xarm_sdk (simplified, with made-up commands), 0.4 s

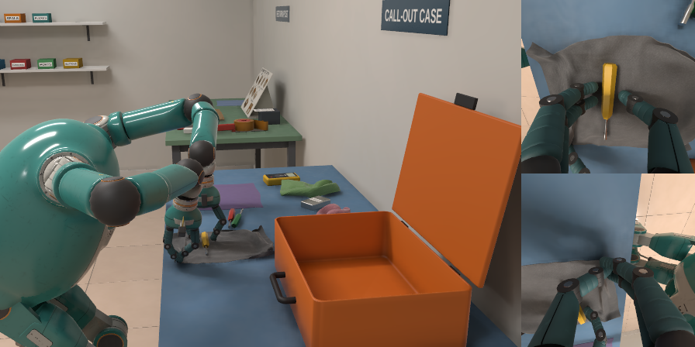R 329 -223 824, -14 20 -97, -99 0 14, 0, tips 0 -3 145, 12 -4 144, -12 4 147. L 401 -97 822, 0 -1 -100, 100 1 0, 28, tips 0 23 145, 12 -22 146, -12 -22 146. Base. Camera 346 -1591 1419, 13 95 -27, 99 -14 -1
right.set_servo_cartesian([329.2, -223.3, 824.1, 171.7, 11.4, -91.5])
right.set_gripper_position(0)
right.move_thumb(0.0, -2.9, 144.6)
right.move_index(11.5, -3.7, 144.0)
right.move_middle(-11.5, 4.5, 147.2)
left.set_servo_cartesian([401.3, -97.4, 821.7, 179.9, 0.5, 90.5])
left.set_gripper_position(192)
left.move_thumb(0.0, 23.4, 145.1)
left.move_index(11.5, -22.2, 146.4)
left.move_middle(-11.5, -22.2, 146.4)
base.move(0.0, 0.0, 0.0)

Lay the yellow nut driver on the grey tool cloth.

right.set_servo_cartesian([329.3, -223.0, 823.8, 171.7, 11.4, -91.5])
right.set_gripper_position(1)
right.move_thumb(0.0, 20.7, 129.6)
right.move_index(11.5, -17.1, 135.6)
right.move_middle(-11.5, -17.6, 135.2)
left.set_servo_cartesian([401.3, -97.4, 824.7, 179.9, 0.5, 90.5])
left.move_thumb(0.0, 22.9, 145.0)
left.move_index(11.5, -23.0, 146.7)
left.move_middle(-11.5, -22.0, 146.5)
